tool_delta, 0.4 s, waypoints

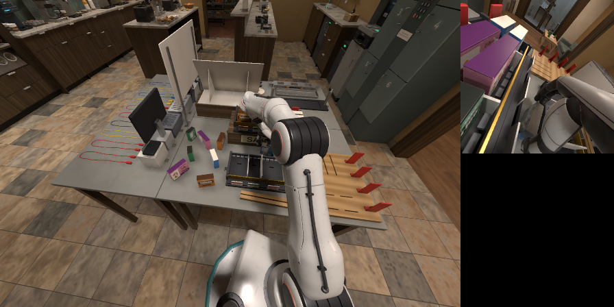R 224 653 589, 0 100 -1, 93 0 -37, 99, tips 21 6 177, 34 127 178, 9 126 178, -14 57 94, -30 55 85. Base. Camera 712, 0 77 63, 100 0 0

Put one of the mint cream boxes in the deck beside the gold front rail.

R500500500500500500489t500507500i500496500m500495500r500500500l501500500 B500500500
